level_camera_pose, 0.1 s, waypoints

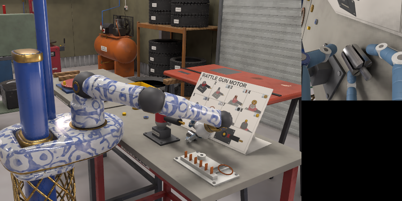R 199 603 1425, -36 55 76, 24 84 -49, 57, tips 0 -37 147, 31 18 146, -32 18 146. Base. Camera 637, 0 30 95, 100 0 0
R550651606464555576524584451057t500500500i500500500m500500500 B500500500

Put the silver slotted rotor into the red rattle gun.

R550651606463550578522586455057t500500499
